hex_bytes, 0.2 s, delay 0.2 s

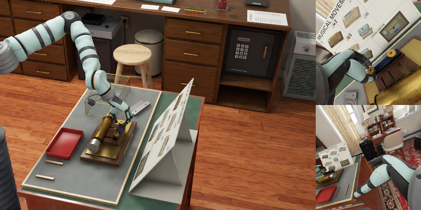R -531 881 825, 50 41 77, 81 11 -58, 81, tips 13 -10 103, 18 89 104, 3 90 105. L -113 991 1259, 0 100 1, -99 -1 16, 27, tips 13 -19 104, 18 -59 105, 3 -59 106. Base. Camera 1894, 2 58 81, 100 -4 0

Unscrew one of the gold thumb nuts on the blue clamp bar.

8008008008008008000008008008008008008008008008008028058027FD803B57AAE800800800800800800800800800800800800
